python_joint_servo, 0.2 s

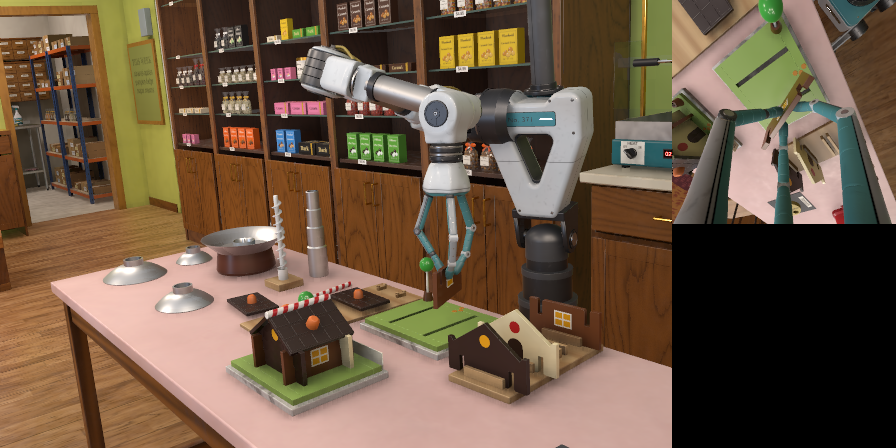R joints 119 24 -107 121 102 -74 -9, 500 13 122, 6 0 -100, -20 98 -1, 19, tips 0 -7 198, 18 10 199, -17 9 199. Torso joints 277. Base. Camera 1569 654 502, -75 -63 -22, -63 77 -8
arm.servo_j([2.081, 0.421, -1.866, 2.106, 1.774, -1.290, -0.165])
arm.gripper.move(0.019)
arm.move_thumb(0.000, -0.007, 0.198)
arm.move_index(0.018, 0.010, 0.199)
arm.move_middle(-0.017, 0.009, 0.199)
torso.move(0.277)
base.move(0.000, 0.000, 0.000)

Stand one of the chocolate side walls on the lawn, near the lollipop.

arm.servo_j([2.109, 0.532, -1.928, 2.207, 1.728, -1.269, 0.108])
arm.gripper.move(0.004)
arm.move_thumb(0.000, -0.001, 0.196)
arm.move_index(0.017, 0.004, 0.198)
arm.move_middle(-0.016, 0.003, 0.198)
